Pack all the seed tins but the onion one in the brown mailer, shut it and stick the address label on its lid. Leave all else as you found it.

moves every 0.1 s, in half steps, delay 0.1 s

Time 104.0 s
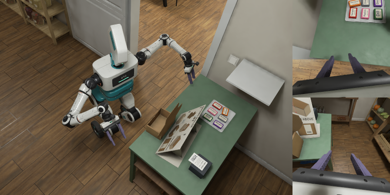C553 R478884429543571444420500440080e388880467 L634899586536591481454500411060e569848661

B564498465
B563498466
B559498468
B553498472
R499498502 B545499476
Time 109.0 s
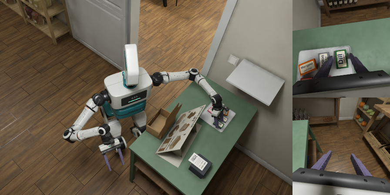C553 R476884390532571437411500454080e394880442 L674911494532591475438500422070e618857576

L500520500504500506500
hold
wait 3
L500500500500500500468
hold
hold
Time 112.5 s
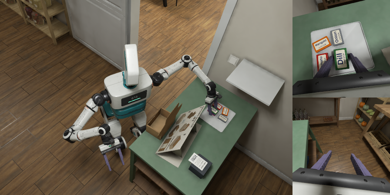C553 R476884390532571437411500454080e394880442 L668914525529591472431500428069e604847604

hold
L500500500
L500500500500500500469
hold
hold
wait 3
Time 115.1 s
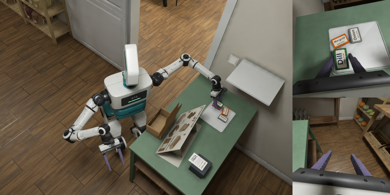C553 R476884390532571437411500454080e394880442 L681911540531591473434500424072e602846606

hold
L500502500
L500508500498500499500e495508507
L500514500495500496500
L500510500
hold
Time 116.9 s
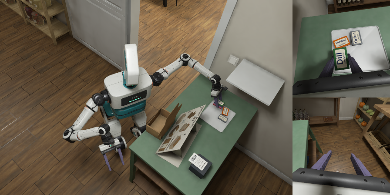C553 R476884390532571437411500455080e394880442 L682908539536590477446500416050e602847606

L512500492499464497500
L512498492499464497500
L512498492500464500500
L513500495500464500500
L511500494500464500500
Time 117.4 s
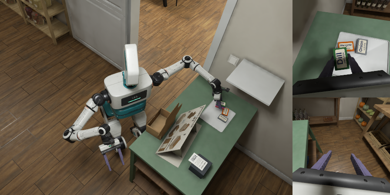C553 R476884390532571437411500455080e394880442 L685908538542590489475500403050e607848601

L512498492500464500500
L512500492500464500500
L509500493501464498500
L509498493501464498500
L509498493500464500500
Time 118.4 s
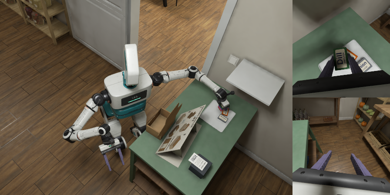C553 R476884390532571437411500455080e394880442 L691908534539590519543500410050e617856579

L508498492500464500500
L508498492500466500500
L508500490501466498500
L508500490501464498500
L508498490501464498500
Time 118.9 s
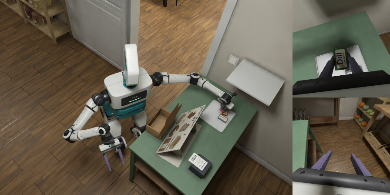C553 R476884390532571437411500455080e394880442 L693908531531590531571500430050e620859563

L506498492500464500500
L506500492500466500500
L508500490501468498500
L506504492501472498500
L502512494501482498500
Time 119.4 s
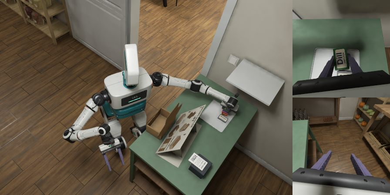C553 R476884390532571437411500455080e394880442 L695909529518590539590500457050e620857544

L503514499501490498500
hold
L501500498
hold
hold
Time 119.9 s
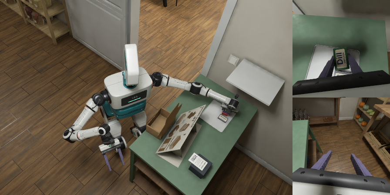C553 R476884390532571437411500454080e394880442 L695910529518590540591500460050e619857541

hold
L500500500500500500523
hold
hold
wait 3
L500508500
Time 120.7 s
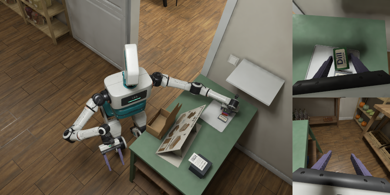C553 R476884390532571437411500454080e394880442 L695910529518590540591500460073e619857540

L500520500
L499522502
L500512500
hold
hold
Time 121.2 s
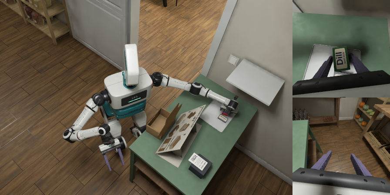C553 R476884390532571437411500454080e394880442 L695914529518590540592500460073e619859541

hold
L500500500500500500466
hold
hold
hold
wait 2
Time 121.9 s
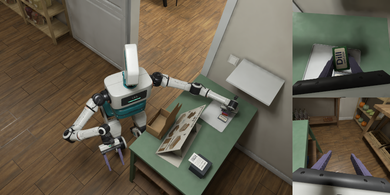C553 R476884390532571437411500454080e394880442 L695914529518590540591499460050e619859541

L497486501
L496460500500504500500
L487452499500512500500
L473468502500522500500
L464486502501528503500
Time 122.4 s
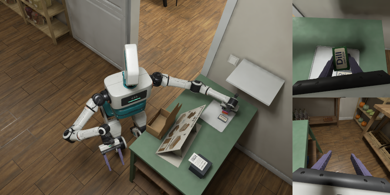C553 R476884390532571437411500454080e394880442 L692906529522590538587499451050e620858551

L459492505501532503500
L456494501499534502500
L454496502499536502500
L454496500499536502500
L454494500499534502500
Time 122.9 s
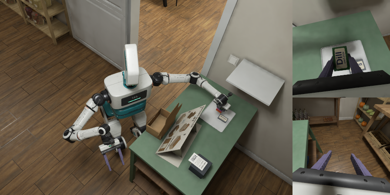C553 R476884390532571437411500454080e394880442 L680905529534589529566499425050e619858572

L454494500501534503500
L455496499499536502500
L455496499499536502500
L454494500499534502500
L459496500501530503500
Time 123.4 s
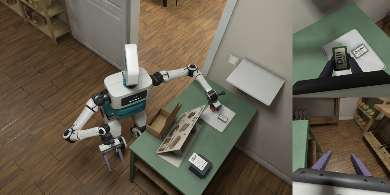C553 R476884390532571437411500454080e394880442 L667903529542590516535500406050e614853588

L470496500501522503500
L481498499499514502500
L489498500500508500500
L498498499500502500500
hold
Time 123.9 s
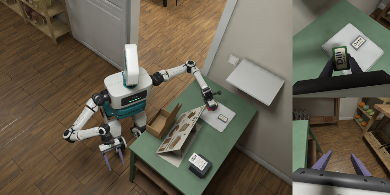C553 R476884390532571437411500454080e394880442 L663903529542590512526500404050e612851592

L500500500
hold
B499500500
L500498500 B498500501
B497500503
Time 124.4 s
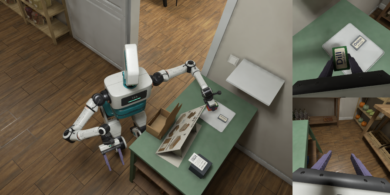C553 R476884390532571437411500454080e393880442 L663903530542590512527500404050e612851593

B496500505
B494500507
B493500508
B492500509
B491500510
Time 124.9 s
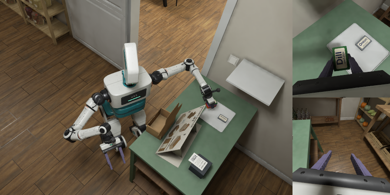C553 R479884393534571438412500452080e395880443 L661903539542590513530500405050e609851599

B490500511
B490500512
B490500511
B491500511
B491500510
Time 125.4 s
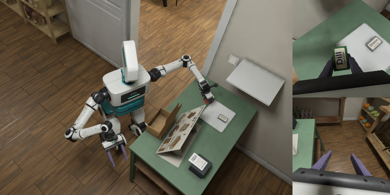C553 R483884398537571440415500448080e396880444 L659903551541590515534500406050e604851609

B492500509
B493500508
B494500507
B495500505
B497500503
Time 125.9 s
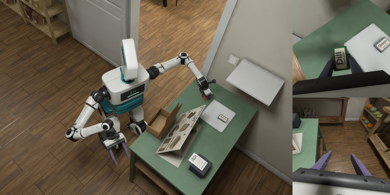C553 R485884401538571441416500446080e398880445 L657903559541590516536500407050e600851616

hold
B499500501
B498500503
B496500505
B495500506
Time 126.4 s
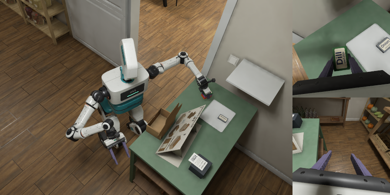C553 R486884402539571441417500445080e398880445 L656903561541590516537500407050e599851618

B493499507
B492499509
B491500510
B490500511
B490500511
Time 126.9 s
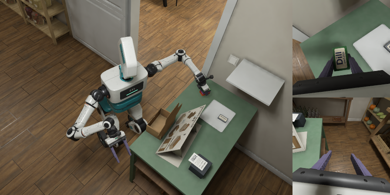C553 R488884406541571442418500442080e399880446 L653903571540590518540500408050e593851626

B490500512
B490500511
B491500510
B492500509
B493500509
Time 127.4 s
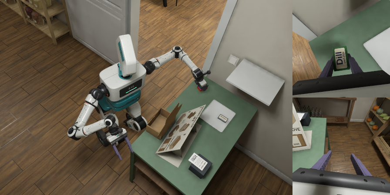C553 R491884411543571444421500439080e401880447 L649903583539590519544500410050e587851635

B494500508
B495500506
B497500503
B498500501
B494500507
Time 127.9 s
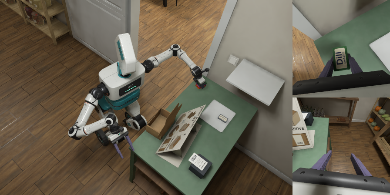C553 R493884413544571445422500437080e401880448 L648903588539590520546500411050e585851639

B482500521
R501498503 L498498504 B467499537
B454498551
L498498506 B447497559
B446497561
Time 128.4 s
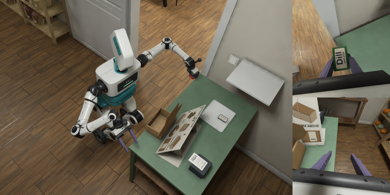C553 R504884436553571454434500425080e407880453 L625903635535590526560500420050e559850670

R500500500 B451497556
B461498545
L502498496 B474499529
R501502498 B490500512
R499502497 L502500494
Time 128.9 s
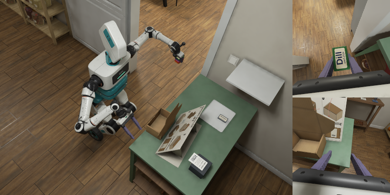C553 R508884452559571460444500417080e411880458 L605903665532590530569499428050e529850695

hold
hold
hold
L500498500
hold
hold
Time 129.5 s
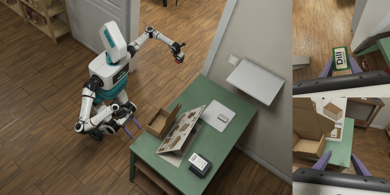C553 R508884452558571460443500417080e411880458 L606903663531590530569500428050e531851694

hold
L499496471500508500500
L498492438500516500500
L498488412500520500500
L499488398500524500500
L497488393500526500500
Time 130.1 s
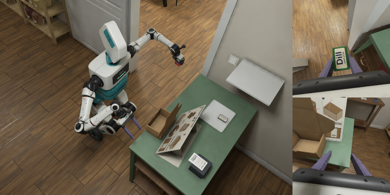C553 R508884452558571460443500418080e410880458 L605901649535590526560500420050e538855688

L496488390500526500500
L498486391500526500500
L498486391500528500500
L497488393500528500500
L495488392498526499500e542510431
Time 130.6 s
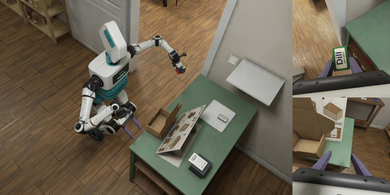C553 R508884452558571460443500418080e411880458 L604898619540590517537501407050e552861672

L492486390498526499500e537494431
L487484391500528500500e533484436
L485486392500528500500e529476441
L480486392498528499500e524474436
Re496492500 L475484394498526499500e520472437
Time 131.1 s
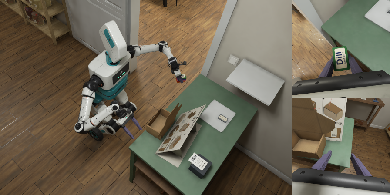C553 R508885452558571460443500418080e411880458 L601895588543590506513501401050e561857653

L470486396498526499500e518478432
Re503504499 L468488396498528499500e513480434
L463484398500528500500e509472437
L457482400500528500500e506478429
L455484401497526501500e502486427
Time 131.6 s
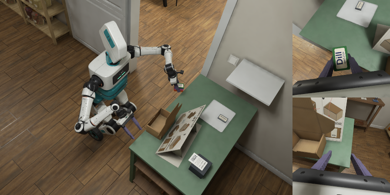C553 R508884452558571460443500418080e410879458 L591890557543590494484501401050e565850633

L452486402497526501500e499490430
L449486405498526499500e494486430
L446484406498526499500e491488429
L447484404500526500500
L448486402500526500500
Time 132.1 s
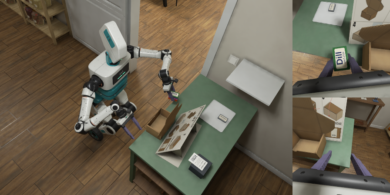C553 R508884452558571460443500418080e410879458 L577886530540590483461500408050e562847612

L449490403498524499500
L454492403498520499500
L455494401498518499500
L457498400498518499500
L462504400498516499500
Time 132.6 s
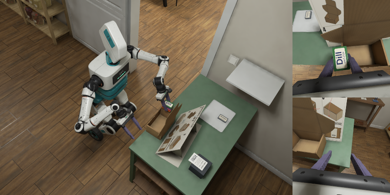C553 R508884452558571460443500418080e410879458 L565885506536590476445500417050e553844590

L467520404498514499500
L469540413498512499500
L481570442
L491590470496504498500
L498592490
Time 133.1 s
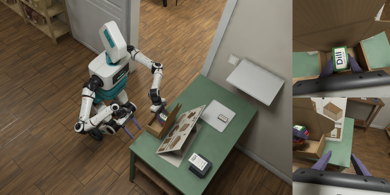C553 R508884452558571460443500418080e410879458 L557899484534590472436500423050e543850576

L500580500
L500560500
L500538500
L499518502
hold
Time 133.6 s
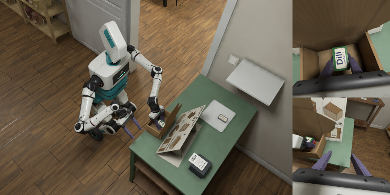C553 R508884452558571460443500417080e410879458 L557913484534590472436500423050e544858577

hold
hold
R508494501496492505500 L500498500500500500520
R518488503492482508500
R524484504491474511500
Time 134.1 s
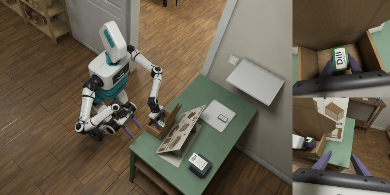C553 R510883452559572462449496414080e412879457 L557914484534590472436500423050e544858577

R528482505488470514500 L500494500
R530480506485470515500 L500472500
R530480506487470516500 L500444500
R529480503488468514500 L502416501
R529480503488468514500 L505402504500502500500
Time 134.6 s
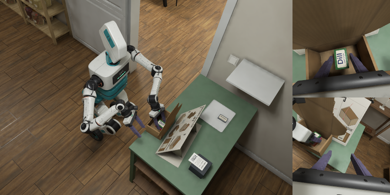C553 R519877453558576471481478404080e423874456 L557899484534590471436500423070e544852577

R528480505488468514500 L510396513501508498500
R529480503486468514500 L520400524502516494500
R529480503485470515500 L535412536501524492500
R528480505487470516500 L544422544498530490500
R530480506488468514500 L548432550498534490500
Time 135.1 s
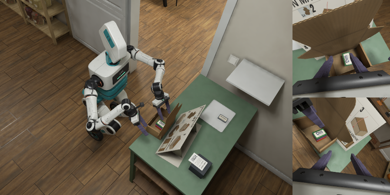C553 R527872454553582478514466407080e435867456 L565874493533587464421504438070e550840586

R529482503486468514500e528460501 L548438550500536489500
R527482503486470514500e525460502 L548440550500536489500
R527478503488470514500 L546444550500534489500
R527480503487468516500 L540456545498534488500
R527482503485468515500 L536466539498536488500
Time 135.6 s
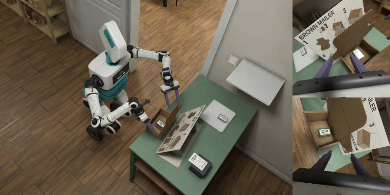C553 R534867455548586482544459420080e444857458 L576861505529584453407512465070e558836604

R527482503486470514500 L530478532500536489500
R527480503488470514500 L524490525500534489500
R527480503488470514500e526452515 L518502518500534489500
R525482502488472512500 L514510514498536488500
R520484500490478509500 L512512514498536488500
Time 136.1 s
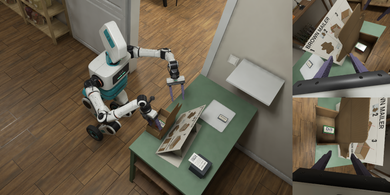C553 R541862456539591485571459443080e454846462 L583859512519580443403524501070e562841615

R513490501492486508500 L512512514498536488500
R506496500497494503500 L510514513500534489500
R503498499498498499500 L511514515500534489500
L510514513498536488500
R500500500 L511512515498536488500
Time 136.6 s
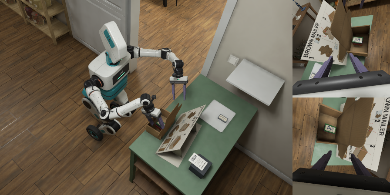C553 R543861456538591484575459448080e456844464 L586862515509578438410533530070e564846621

L511514515500534489500
L510512513499532491500
L506510511499524493500
L505506509500516494500
L503504503500510496500
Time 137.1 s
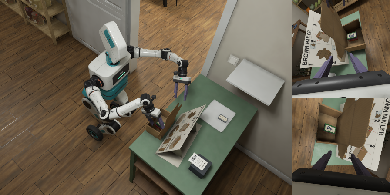C553 R543861456538591484575459448080e456844464 L588865519499577437425541552070e564849623

hold
hold
hold
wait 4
R503500499
hold
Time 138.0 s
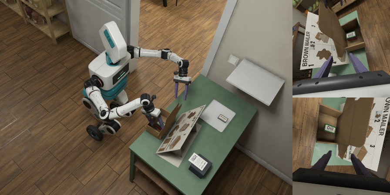C553 R543861456538591484575459448080e456844464 L588865519498577436425541552070e564849623

R500500500
hold
R500502500501500503500 L498502499501500503500
R503518499504500506500 L496516490504500506500
R508536497507500509500 L496530479509500510500
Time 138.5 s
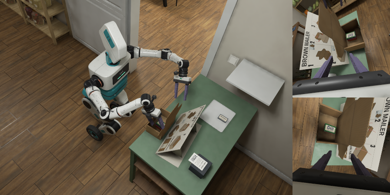C553 R543862456536592485576461447080e457844464 L588866518497578437424539552070e564849621

R510548496509500515500 L494540472512500514500
R510548496511500515500 L493540471509500515500
R508540497508500512500 L495534476508500512500
R505530498505502509500 L494526482507500509500
R503516499 L496512490
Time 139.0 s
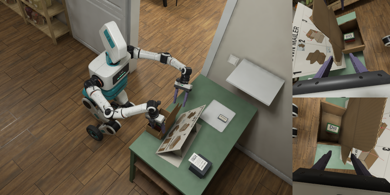C553 R545873454525597493579475444080e463845468 L586876511487582444421525556070e562849609

R502504501502500501500
L502500501
hold
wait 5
R500500500500500500460 L501500498500500500460
R500500500500500500460 L501500498500500500460
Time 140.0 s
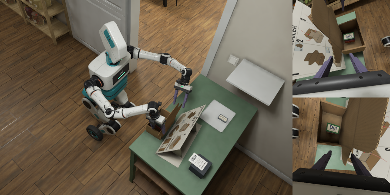C553 R546874454525597494579476444080e464845468 L586876511487582445420524555070e562850609

R500500500500500500460 L500500500500500500460
hold
R500500500500500500460 L500500500500500500460
R500500500500500500460 L500500500500500500470
R500500500500500500468
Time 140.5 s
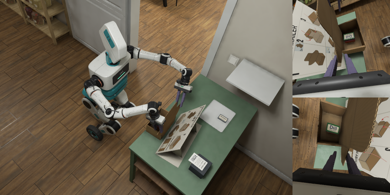C553 R546874454525597493579476444021e464845468 L586876511487582445420524555030e562850609

hold
hold
hold
R499502502500506500500 L497500501499496502500
R497502503503514499500 L493502501497486503500
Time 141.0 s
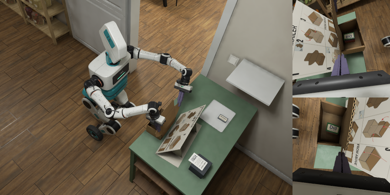C553 R546874455525597494578476442002e464845468 L586876511487582444420524554002e562850610

R495502507503524497500 L488502504495476502500
R494502508504532495500 L482502506494470504500
R494502508507536494500e483504489 L481504505493466506500
R494504510507536494500e488500488 L481504505493464506500
R494502510507536494500e489504491 L481504503493464506500
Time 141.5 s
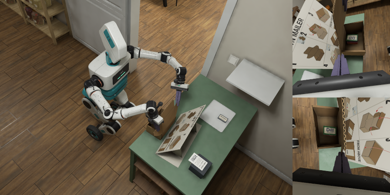C553 R544875456526596492560477423002e460846465 L583877512500579438408523530002e564854622

R495504511507538494500 L480504502493464506500
R498504510509538495500 L480504500493464506500
R498502510508536497500e494496498 L481502499493466506500
R497502512506536496500e489490495 L480502496493466506500
R497502512507538494500 L480502496491466505500
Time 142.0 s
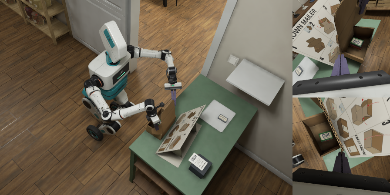C553 R543875459528596489529481406002e458847464 L578878513518575436402520495002e565855627

R497502512507538494500 L480502496491466505500
R499502513507536494500 L481504494491466505500
R500504511507536494500 L482504492491466505500
R500504511507536494500 L480504492491466505500
R499502513507536494500 L480502492491466505500
